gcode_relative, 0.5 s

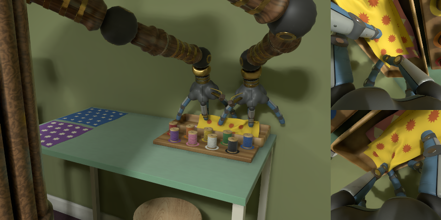R 851 -367 842, 33 0 -94, 91 28 32, 0, tips 0 -5 181, 122 0 174, 0 14 181, -122 0 174. L 834 -178 841, 33 0 -95, -91 -27 -31, 1, tips 0 0 176, 122 0 174, 0 -20 176, -121 0 174. Base. Camera -404 -599 1232, 86 43 -27, 45 -89 0

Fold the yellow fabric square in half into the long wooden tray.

T1 G91 G1 X1.4 Y-0.2 Z0.8 A-0.4 B0.0 C-0.5 S10.2
T1 M100 (thumb) 0.0 -21.0 -1.0
T1 M100 (index) 18.5 0.0 -14.2
T1 M100 (middle) 0.0 11.8 2.6
T1 M100 (ring) -17.9 0.0 -13.8
T2 G91 G1 X2.1 Y-0.2 Z0.4 A0.0 B0.0 C0.0 S19.5
T2 M100 (thumb) 0.0 21.9 3.9
T2 M100 (index) 24.3 0.0 -16.7
T2 M100 (middle) 0.2 -1.8 4.3
T2 M100 (ring) -25.2 0.0 -17.1
